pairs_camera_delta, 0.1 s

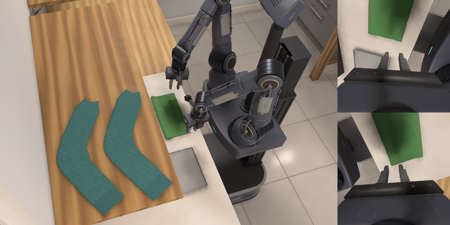R 29 -134 1787, -13 63 77, -99 -2 -15, 28. L 108 80 1632, -15 56 81, 88 -29 37, 28. Base. Camera 1466, 3 -57 -82

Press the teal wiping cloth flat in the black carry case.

R: position x=-5 y=+2 z=-7 rotation rx=-0.1 ry=+4.4 rz=+3.4 | L: position x=-4 y=+8 z=-15 rotation rx=+1.4 ry=-0.7 rz=-3.7
